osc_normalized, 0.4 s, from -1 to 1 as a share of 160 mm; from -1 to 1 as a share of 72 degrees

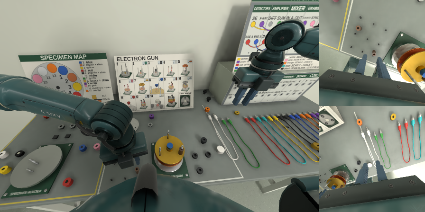R 398 -331 197, 0 1 -100, -14 -99 -1, 23. L 263 70 86, 0 0 -100, 20 -98 0, 29. Base. Camera 112 -8 463, 73 -6 -68, -9 -100 0

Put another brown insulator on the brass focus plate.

[0.009, -0.021, -0.029, -0.004, 0.006, -0.008, 0.58, -0.020, -0.053, -0.136, -0.003, 0.001, 0.001, 0.47, 0.000, 0.000, 0.000]
